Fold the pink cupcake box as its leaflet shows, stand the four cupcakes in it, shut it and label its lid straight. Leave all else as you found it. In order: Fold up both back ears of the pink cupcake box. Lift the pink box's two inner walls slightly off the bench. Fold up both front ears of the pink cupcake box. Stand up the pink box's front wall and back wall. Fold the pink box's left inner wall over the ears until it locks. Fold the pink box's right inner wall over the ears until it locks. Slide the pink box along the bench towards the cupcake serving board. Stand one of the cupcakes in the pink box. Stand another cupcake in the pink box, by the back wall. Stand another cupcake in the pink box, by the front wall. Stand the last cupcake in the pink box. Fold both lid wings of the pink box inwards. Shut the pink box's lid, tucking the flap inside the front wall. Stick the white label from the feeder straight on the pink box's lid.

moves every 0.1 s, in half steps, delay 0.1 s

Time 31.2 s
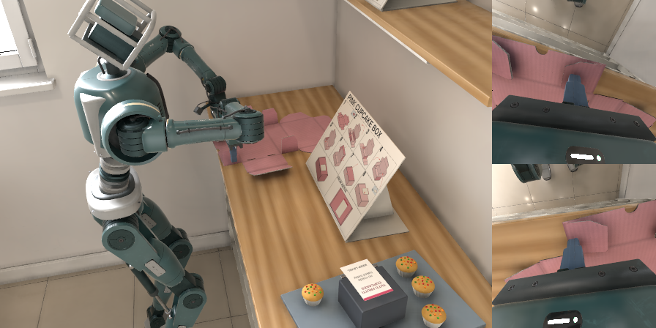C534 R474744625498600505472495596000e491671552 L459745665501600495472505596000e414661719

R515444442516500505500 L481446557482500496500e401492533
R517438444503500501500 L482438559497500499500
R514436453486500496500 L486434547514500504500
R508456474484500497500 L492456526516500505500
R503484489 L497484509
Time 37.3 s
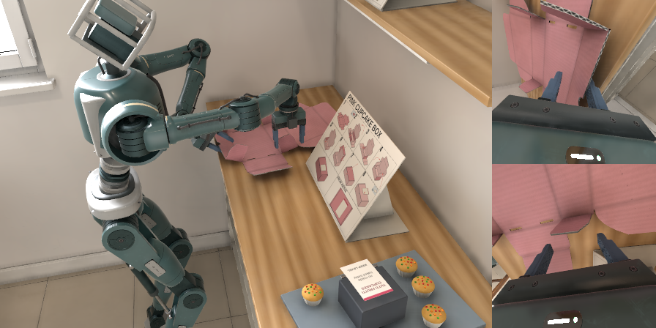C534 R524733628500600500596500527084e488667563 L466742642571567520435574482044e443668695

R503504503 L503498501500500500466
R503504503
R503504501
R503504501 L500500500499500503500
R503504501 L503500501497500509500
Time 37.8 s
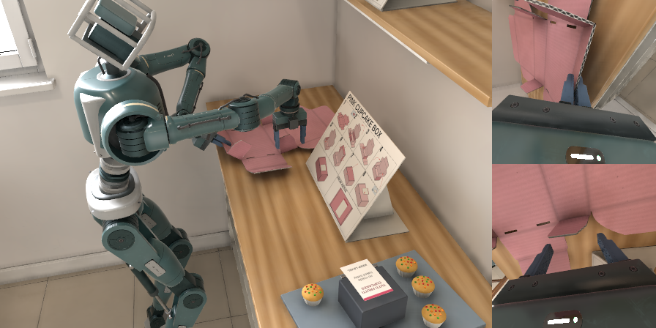C534 R524734629500600500596500527084e488668564 L467742643571567521436574482003e443668695

L509498503492500528500
L515496506487500544500e468440536
R502500499 L516494505477504552500e453434547
R499500504 L518494503468506555500
R492500528 L518496498456510552500
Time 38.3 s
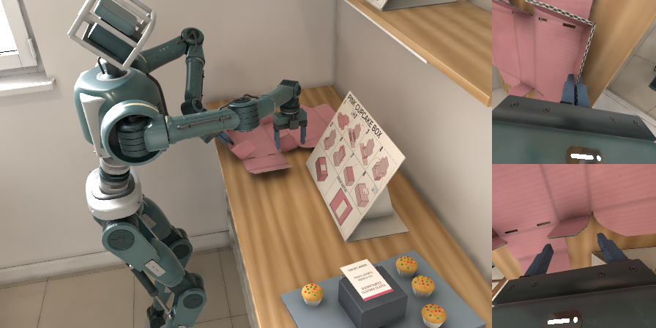C534 R525735629500600500596500527084e488668565 L469741644551585514418553477003e436657702

R485502549 L520500496448512547500
R477504537 L517504494438510535500
R474504511 L515506495435506526500
R477498493 L511510494439504514500
R472492492 L509512497446500503500
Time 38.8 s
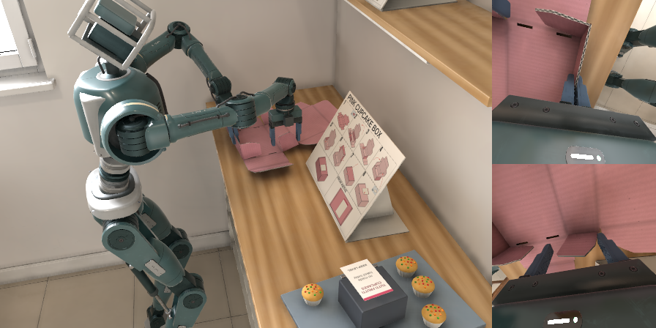C534 R521735635500600500596500527085e486668570 L474740643515595471404507473002e424657713

R468486492 L506514500461496498500
R463484491 L503516503477496495500
R460488488
R456494489
R454500488
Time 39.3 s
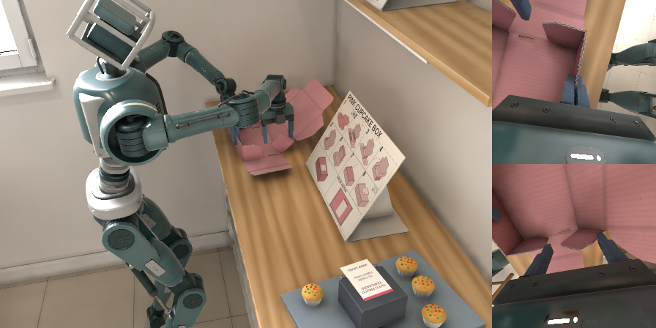C534 R513730633502600501596498527085e488664563 L475741642513584447404498474003e416666718

R454506488
R456512489
R458516489
R463520489
R470524491
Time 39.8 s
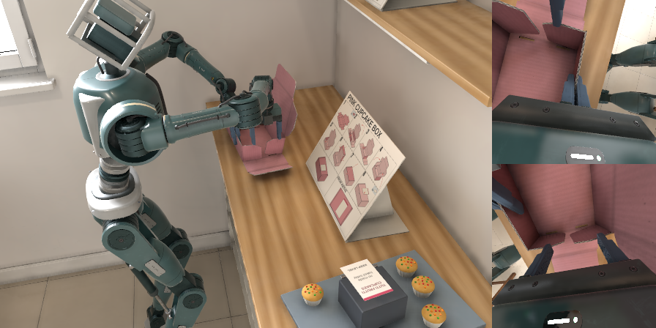C534 R502730630502600501596498527084e490662557 L475741641513583446404499474003e416667718

R480524498
R482528504 L503518508
R483528506
hold
hold
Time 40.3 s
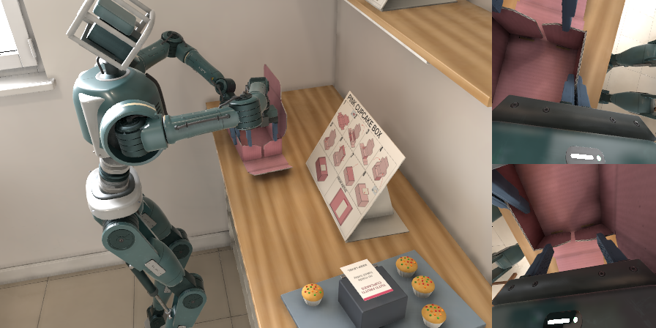C534 R500730630502600501596498527083e490662557 L475741641514583446404499474003e416667719

hold
hold
L497482530499496503510
L490446558500500500500
L480422585506514494500
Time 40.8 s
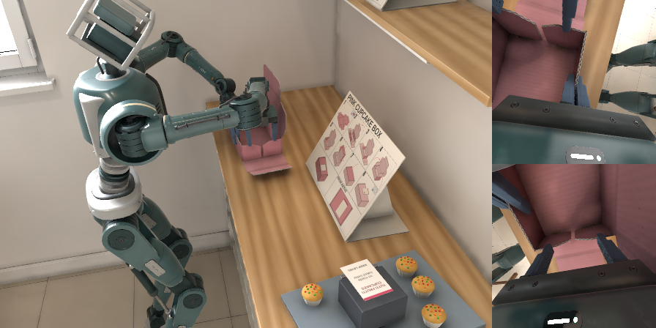C534 R499730630501600501596499527084e490662557 L474740643513583446404498473006e414666719

L470436599516532491500
L470460605525546485500e437482519
L471482609528554482500e447488513
L476498607530558482500e461496509
L485506606531560479500e468500506
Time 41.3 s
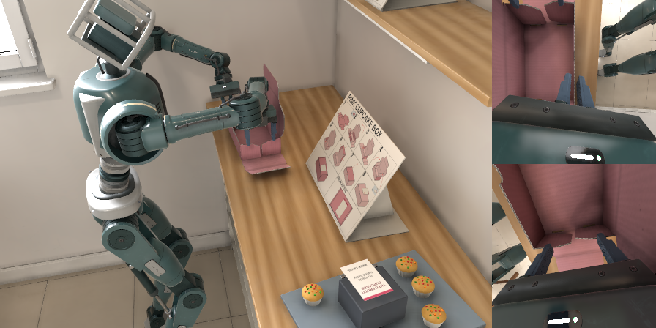C534 R499730631500600501596499527084e490662557 L469725668510589455401512503013e397661725

L497514606531560479500e478496503
L508520607532560481500
L519524608532560481500
L525526606531558479500
L524528604531558479500
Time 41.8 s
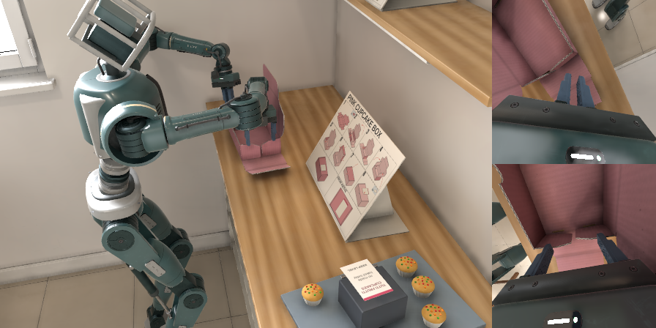C534 R499730631500600501596500527084e490663557 L469728696509596475421522557013e392662726

L526528603530558477500
L528534602530558477500
L527540594529554480500
L520558561521538487500
L516570522512520492500e516514497
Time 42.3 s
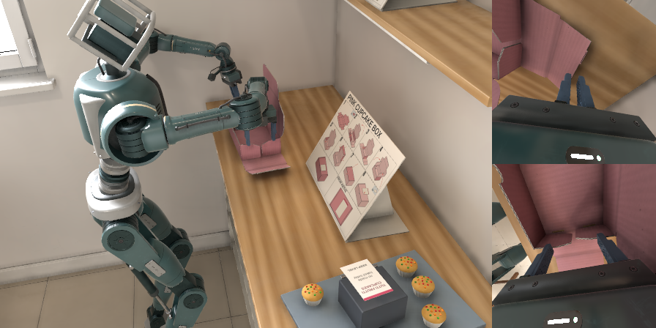C534 R499730631500600501596500527084e490663557 L476738724521598494468513594013e392666726

L512550492505508496500
L512516473501502497500
L509490470500500487500
L508474468497498478500
L510460459495498478500
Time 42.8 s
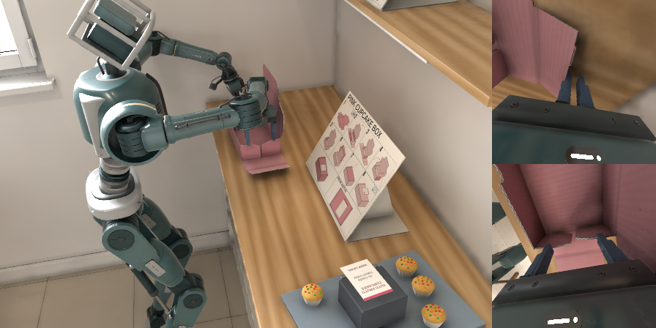C534 R499730631500600501596500527084e490662557 L478744723526596496474511596012e392667726

L511452452493498485500
L513448449492498488500
L513450451494498487500
L515456449498498488500
L514462447501498489500
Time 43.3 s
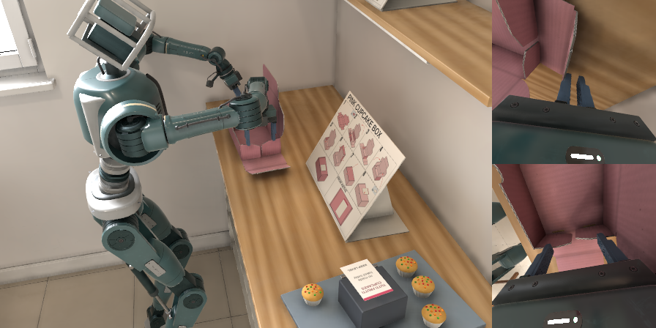C534 R499730631500600501596500527084e490662557 L481732711541591492474520595012e386665727

L511476465499500492500
hold
hold
hold
hold
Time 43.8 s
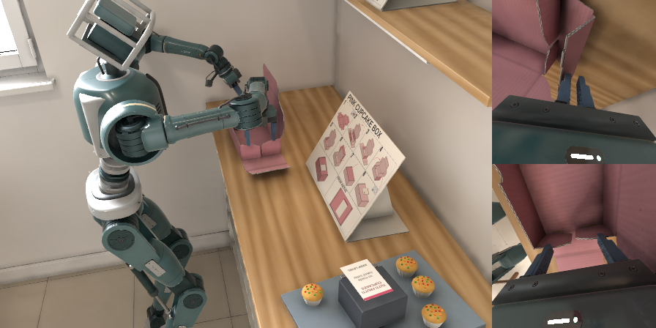C534 R499730631500600501596500527084e490662557 L482726704546588493475521595012e385664727

L506496485503498495538
L511488471503496489500
L513488458504496486500
L515496451504498486500e514492497
L518506441504498486500e525496498
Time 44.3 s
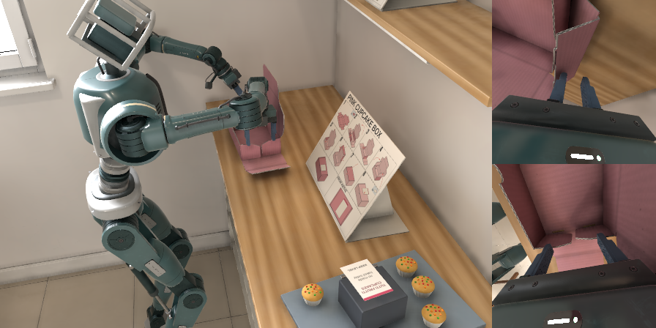C534 R499730631500600501596499527084e490662557 L484724699552585495474521594032e386664727

L520512439504498486500
L519524437502498493500
L517532442
L511538458
L507540477503500501500
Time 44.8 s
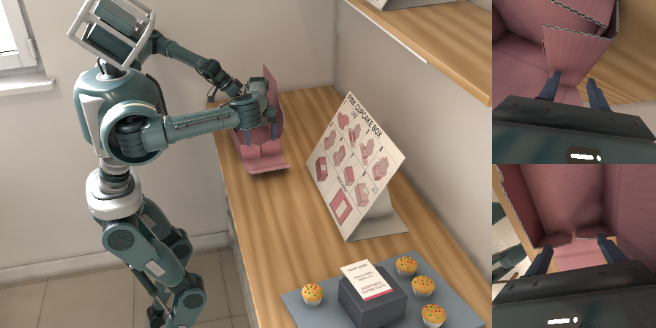C534 R498730631500600501596500527084e490662557 L488728683560580498475521594051e395665726

L503538495510500505500
L502538499520502508500
L501542504524502509500
L501538504524500509500
L501526504516500505500
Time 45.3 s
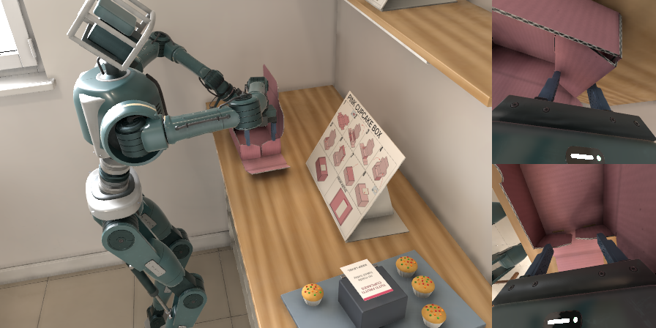C534 R498730631500600501596500527084e490662557 L489736681557581509474507596051e403668724

hold
hold
hold
L501508508501500502490
L498514513501500502490
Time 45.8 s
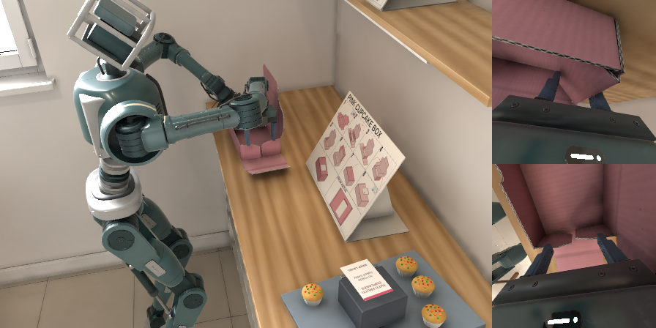C534 R498730631500600501596500527084e490662557 L489739681556582515474500597051e407669723

L498520513500500500490
L497522511500500500490
L499520511500500500473
L499524511
L500530506501498502500
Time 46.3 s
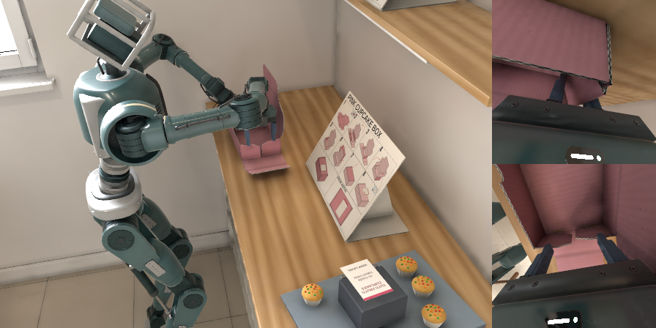C534 R498730631500600501596500527084e490662557 L488742684556582514475500597025e405670723

L502538499
L503546495
L500550494e524514490
L500552494501498504497
L502552493
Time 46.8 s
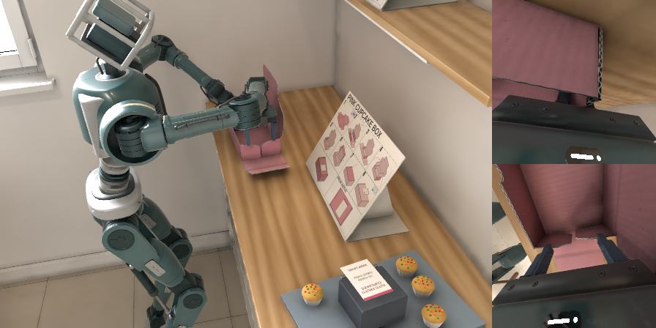C534 R498730631500600501596499527084e490662557 L488745686556582514475500597012e405671723

L504548494
hold
hold
L504546494503498495497
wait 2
L504518494503500495495
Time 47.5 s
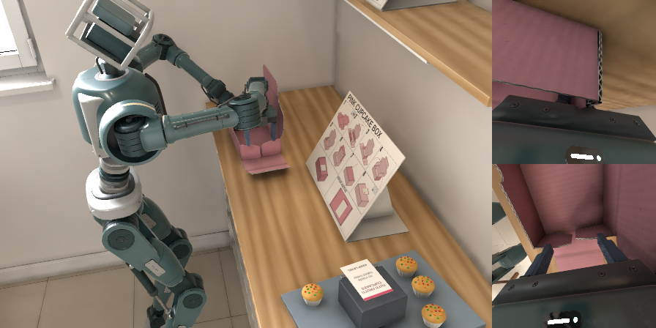C534 R498730631500600501596499527084e490662557 L487746686554583514474501597011e406670723

L504494494
L504488492
L506490492
L506506492
L508520491500500494504
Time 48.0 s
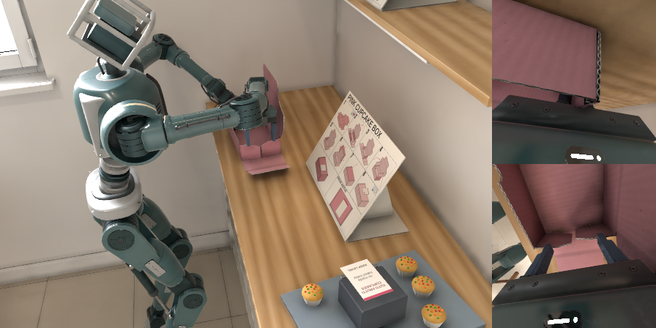C534 R498730630500600501596500527084e490662557 L487745686553584514475500597010e405670723

L506528492
L506536494
L506542494
L506546494
hold
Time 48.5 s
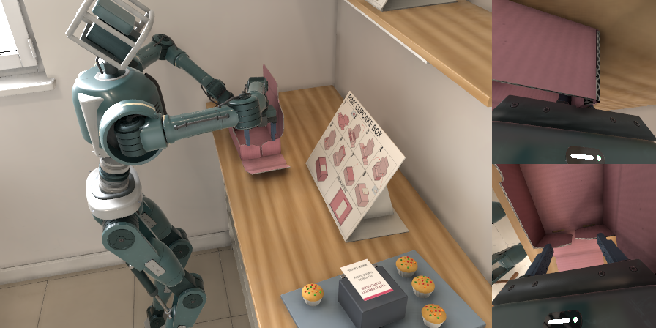C534 R498730630500600501596499527084e490662557 L487746686553583513475501597010e405670723

hold
hold
L506516494503498495508
L506492494
L506486492
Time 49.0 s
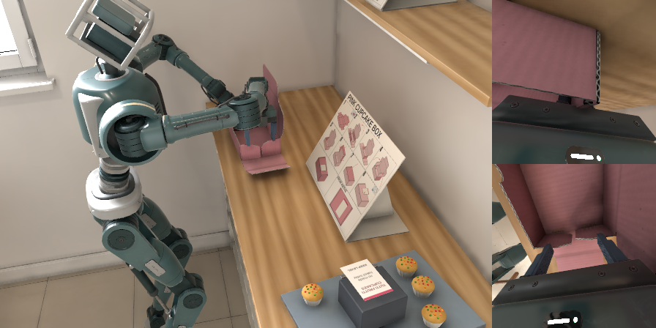C534 R498730630500600501596500527084e490662557 L487746686553584513475501597010e405670723

L506490492
L506508492
L506522494
L506530494
L506536494
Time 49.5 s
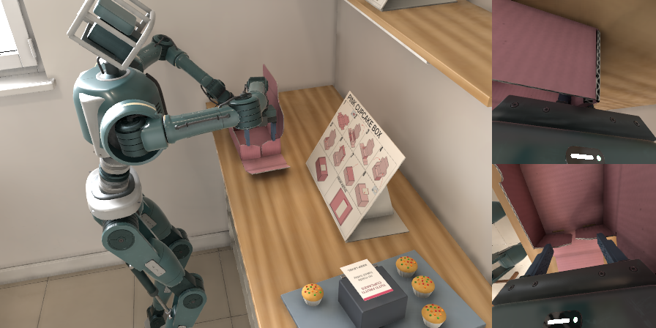C534 R498730630500600500596500527083e490662557 L487746686554583513475501597010e405671723

L504542494
L504546494
L504546494
hold
hold
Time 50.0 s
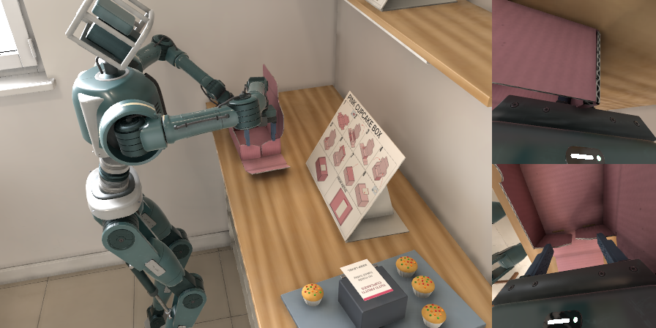C534 R498730630500600501596499527083e490662557 L487746686554583513475501597010e405671723

hold
L506542494503496495510
hold
hold
L507542496
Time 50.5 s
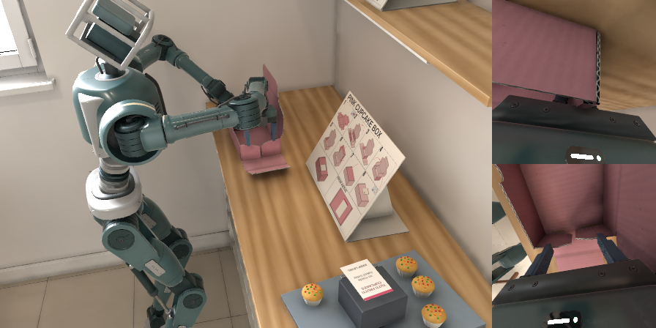C534 R498730630500600501596499527083e490662557 L487746686553584512476501597020e405671723

L507542496
L507538496506496494492
L507524496
L507508496
L507504496
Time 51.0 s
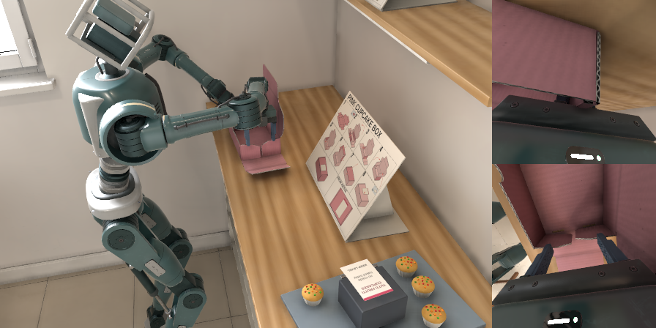C534 R498730630500600501596500527083e490662557 L487746685553584512476501597012e405671723

L507506496
L506508494503498495500
hold
hold
hold
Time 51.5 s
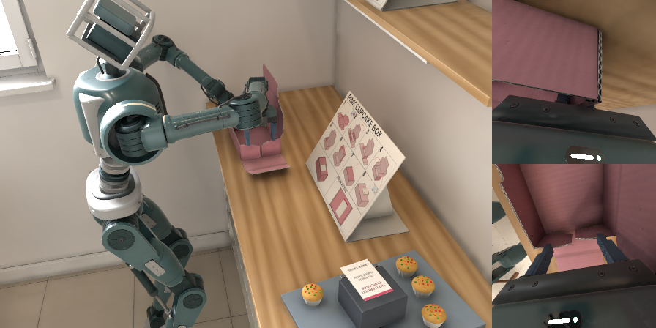C534 R498730630500600501596500527083e490662557 L487746686554583514475501597012e405671723

R494494477497492499460 L504510494501498497497
R492464456499480498460 Le509500497
R501454439500462494460
R505472433499446492460 L501510497503498497497
R510492434499438490460
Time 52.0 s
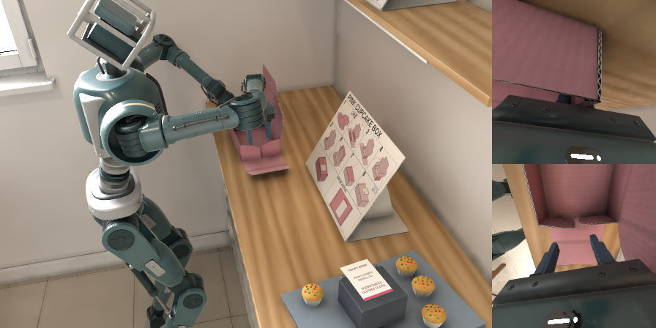C534 R497724621503600500589497545055e491658549 L488746685555583513475501597010e405670723

R515504436501436489462
R520510441501436489500 L502510499501498497500
R523516444499436490500
R529522448499436490500
R534526451499436490500e491504446
